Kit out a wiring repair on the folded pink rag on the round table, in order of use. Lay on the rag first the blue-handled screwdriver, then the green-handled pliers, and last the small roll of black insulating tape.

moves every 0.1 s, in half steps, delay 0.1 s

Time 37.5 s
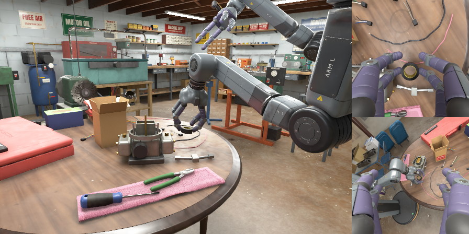C515 R543480511449559438452540578151t522413676i522587676m478587676r478413676e668491521 L518573470482594528598513516037t522529676i522472676m478470676r478530676e591542370

L537506396m500509498e546500409
L534508395499500496500
L529512392502502493500
L525516392503502490500r500491498
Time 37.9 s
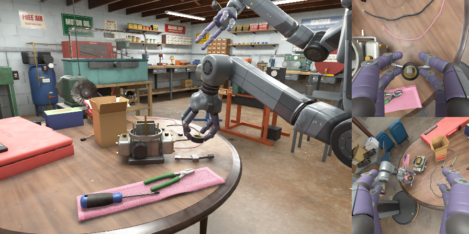C515 R543480511449559438452540578151t522413676i522587676m478587676r478413676e668491521 L526575448485594530598511515037t522529676i522472676m478470676r478530676e603540350

L518520392504502488500m500510497
L514522396506502487500
L508526405505502490500
L503530419503502492500
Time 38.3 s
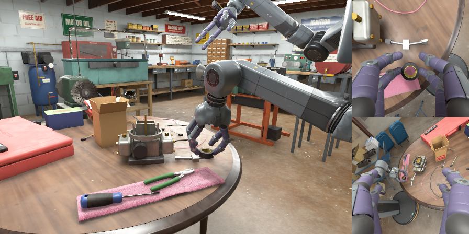C515 R543480511449559438452540578151t522413676i522587676m478587676r478413676e668491521 L530580425493594534599502514037t522529676i522472676m478470676r478530676e615534333

L500536440500500496500m500510497r500490498
L498540460
L497536482
L500530494t500504500i500495500m500506498r500493498
